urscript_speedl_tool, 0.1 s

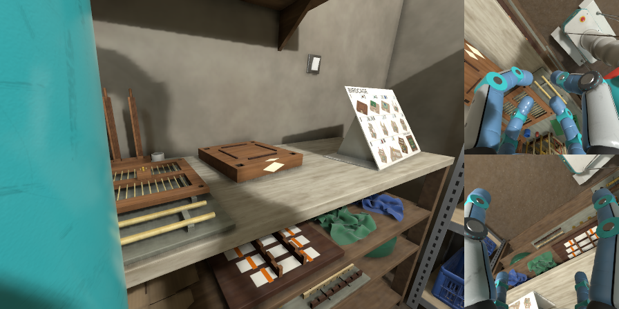R 338 -53 62, 0 100 0, -57 0 82, 126, tips 0 -73 123, 72 0 123, 0 72 123, -72 0 123. L 141 -153 255, 0 100 0, 57 0 -82, 31, tips 0 22 123, 22 0 123, 0 -22 123, -22 0 123. Base. Head 55 16. Camera 215, 0 28 96, 100 0 0

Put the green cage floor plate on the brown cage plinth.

speedl(in_tool([0.009, 0.000, -0.004, 0.00, 0.00, 0.00]), a=5) # right
rq_move(0) # right
set_thumb([0.000, 0.000, 0.000]) # right
set_index([0.000, 0.000, 0.000]) # right
set_middle([0.000, 0.000, 0.000]) # right
set_ring([0.000, 0.000, 0.000]) # right
speedl(in_tool([-0.023, -0.004, -0.004, 0.00, 0.00, 0.00]), a=5) # left
rq_move(192) # left
set_thumb([0.000, 0.000, 0.000]) # left
set_index([0.000, 0.000, 0.000]) # left
set_middle([0.000, 0.000, 0.000]) # left
set_ring([0.000, 0.000, 0.000]) # left
set_base([0.008, -0.012, 0.21])
set_head([0.00, 0.00])
